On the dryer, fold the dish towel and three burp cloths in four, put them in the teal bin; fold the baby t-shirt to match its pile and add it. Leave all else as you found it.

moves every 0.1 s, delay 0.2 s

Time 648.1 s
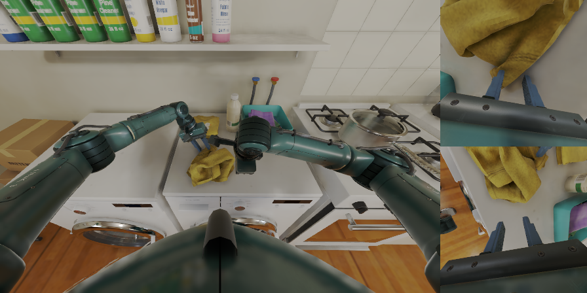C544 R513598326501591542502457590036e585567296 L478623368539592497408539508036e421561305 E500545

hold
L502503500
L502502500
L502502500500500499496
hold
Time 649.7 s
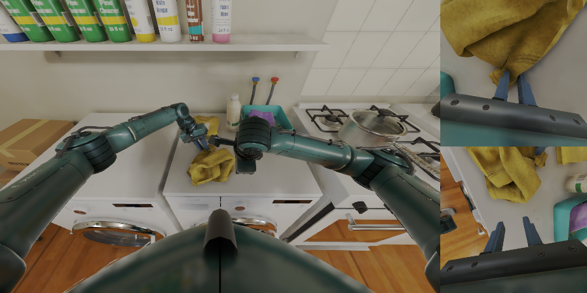C544 R513598326501590543502457590036e585567296 L478625368540592497409540508013e421561305 E500545

L500502500
L500502500500500500494
L500502500500500500494
L501501500
hold
L500502500
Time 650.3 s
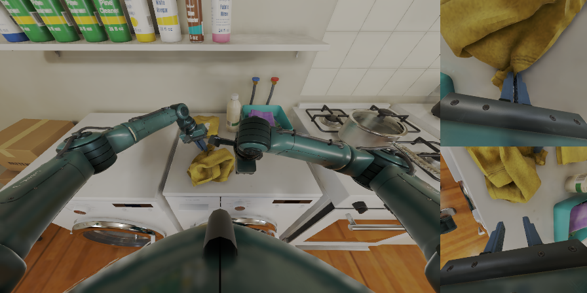C544 R513598326501591542502457590036e585567296 L478625368540592497409540509004e422562305 E500545

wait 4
L500503500
hold
L500502500499500501495
hold
L500502500500500500500
hold
hold
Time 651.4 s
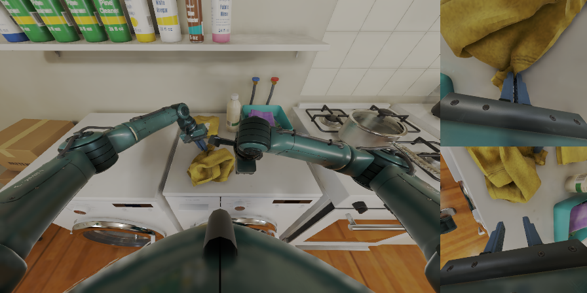C544 R513598326501591543502457590036e585567296 L478625368539592496408539509004e422562305 E500545

hold
L500503500
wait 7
R502498501501501502500 L499497499
R504496503502503504500 L498492498
R506494504503504505500 L498486497
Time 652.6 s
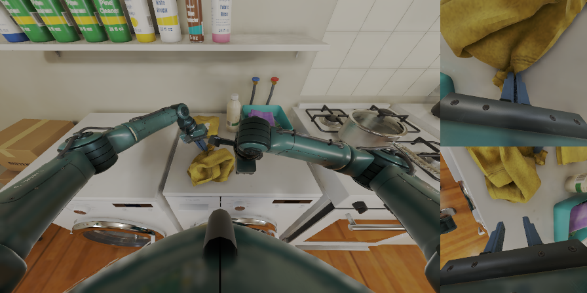C544 R513598326501590543502457590036e585567296 L479625368540592497409540509003e422562305 E500545

R507493504504504506500 L497483497
R508493504504505507500 L497480497
R508492505504506508497 L497479496
R509492506505506508500 L497477496500499500500
R509492506505507508500 L498476496500498500500
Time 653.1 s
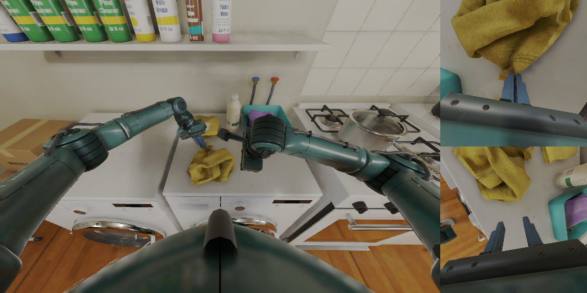C544 R517595328495587548514453587036e591568293 L477617367539592497409540509002e417559305 E500545

R507494506505507510500 L499475495500494499500
R506497505506508511500 L501475495501489498500e482489496
R506498505507509511500 L501474495502486498500e479487494
R505498506507509511500 L501473494502486498500
R505498507507509512500 L501472494501485498500
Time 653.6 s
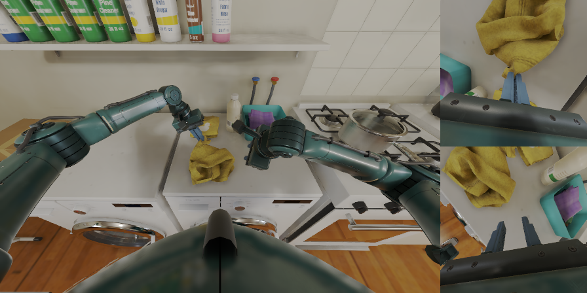C544 R521592331487580558534448579033e598569286 L477604364541591503409541499002e410554303 E500545

R506498507507509512500 L501472494501484498500
R507498506507509512500 L501471494502484498500
R507497506508510513500 L501470494502484498500
R507497506508510513500 L501469494502483497500
R507498507508510513500 L501469494502483497500
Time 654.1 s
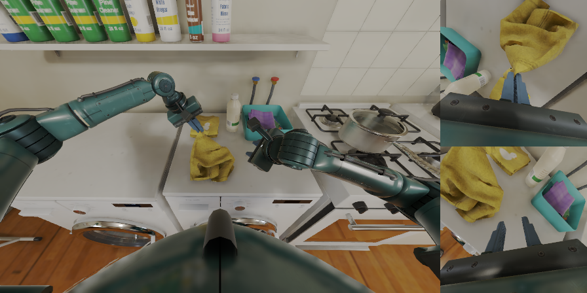C544 R524590335482568571558449564033e603573279 L477588361541589518414545475002e401548300 E500545

R505498506507510513500 L501467495502483497500
R503499505507510512500 L500466498502483498500e496481498
R501499503507509511500 L499465501502483498500e499479500
R499499502506508510500 L499464503502483498500
R498499502506507510500 L499463504502483498500
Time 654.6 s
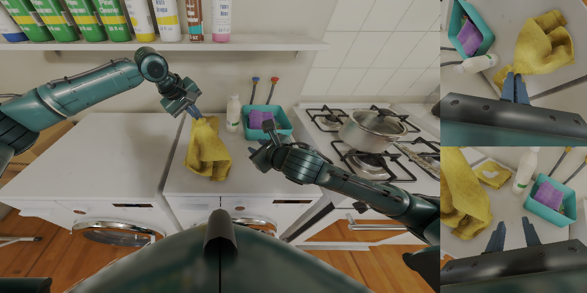C544 R526590337482555582577456546033e606579271 L478573359539586532426550455002e397540298 E500545

R497500501506507510500 L499464504502483498500
R497501501505507509500 L499464504502484498500
R498500501505507509500e493511496 L499464504502484498500
R498500501505507509500 L499464504502484498500
R498500501505507509497 L499466503503485498500
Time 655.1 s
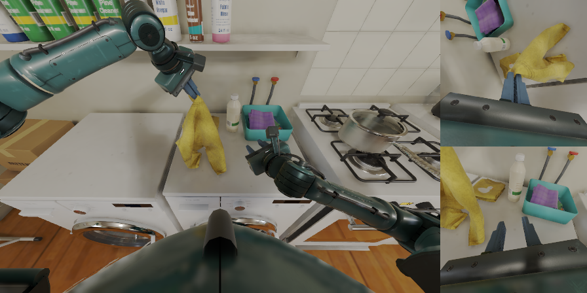C544 R525589338485541590590468529033e603586267 L477552361529583547447555435002e399530299 E500545

R499500501505507509500 L499467503503485498500e509478500
R498500501505507508500 L499468503502485498500
R498500501505506508500 L499469503502486498500
R499500501505506508500 L499471503502487498500
R499500500504506507500 L498472502502488498500
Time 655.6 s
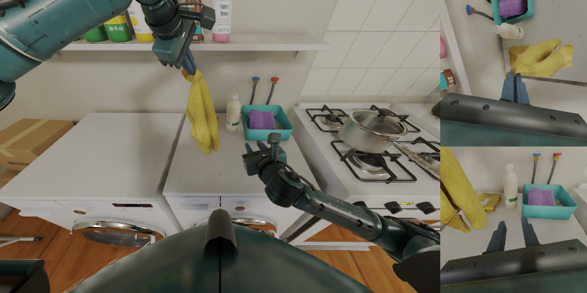C544 R524589339492530595597481515030e598592264 L477534362518580557469559426002e404519300 E500545

R499500500504505506500 L498473502502488498500
R499500500504505506500 L499475502502489498500
R499501500504504506500 L499477502502490499500
R499501500503504505500 L499480502501491499500
R499500500502504505500 L499482502501492499500
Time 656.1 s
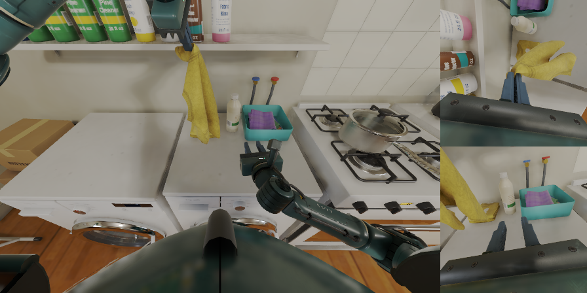C544 R524589339498522598600493504030e594597261 L476520363508578562487563423002e410511300 E500545

R499500501502503504500 L500485501501493499500
R500500501502502503500 L499488500501494499500
L500492500
R500500500501501501500
hold
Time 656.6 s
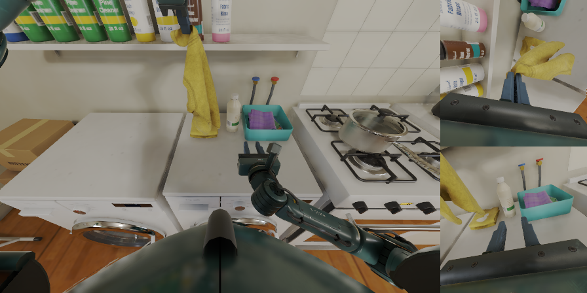C544 R523589339501518598600500499030e590600259 L475512364501577564498564423002e416505299 E500545

R500500500500500500500
hold
hold
hold
hold
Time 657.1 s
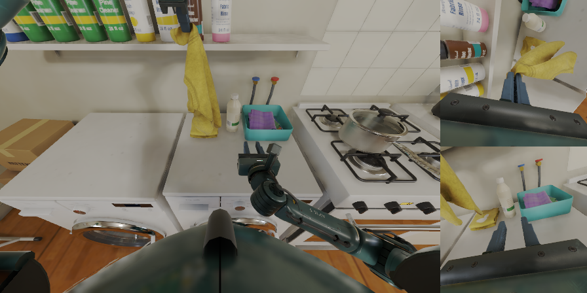C544 R523589339502517598600500498030e590601259 L475511364501577564498564423002e416505299 E500545

hold
hold
hold
hold
hold
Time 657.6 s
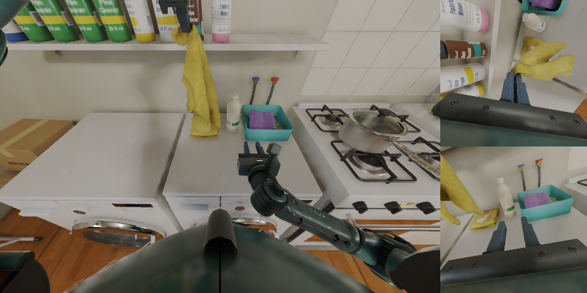C544 R523589339502517598600500498030e590601259 L475511364501577564498564423002e416505299 E500545

hold
hold
hold
hold
hold
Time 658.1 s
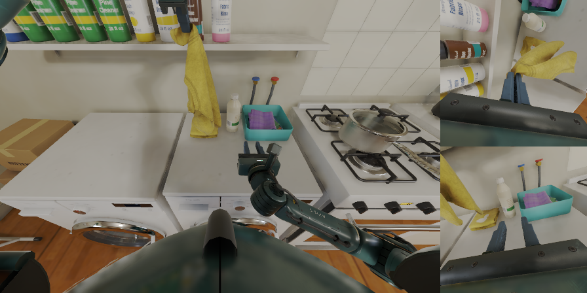C544 R523589339502517598600500498030e590601259 L475511364501577564498564423002e416505299 E500545

hold
hold
hold
B499502500
B498506500
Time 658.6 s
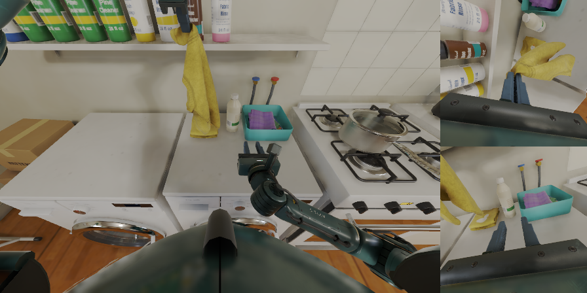C544 R523589339502517598600500498030e590601259 L475511364501577564498564423002e416505299 E500545

R499500499 L499500500 B496512500
B495518499
B494522499
B492526499
B491530500
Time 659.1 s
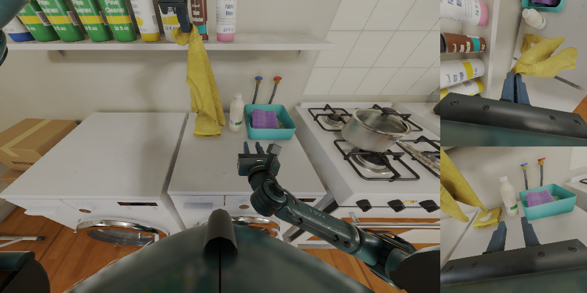C544 R523589339502517598600500498030e591601259 L475511364501577564498564423002e417505300 E500545

B490533499
B490535499
B489536499
B488537499
B488538499
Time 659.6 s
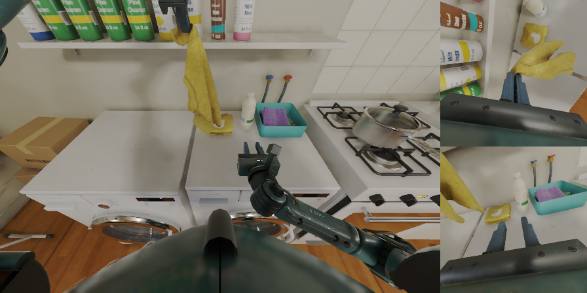C544 R523589339502517598600500498030e592601260 L475511364501577564498564423002e418505300 E500545

B489538499
B489537499
B490534499
B490532499
B491529500
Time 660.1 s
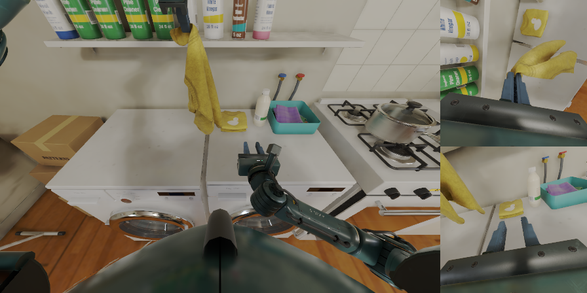C544 R523589339502517598600500498030e592601260 L475511364501577564498564423002e418505300 E500545

B492525500
B494521500
B495516499
B497511499
B498506500
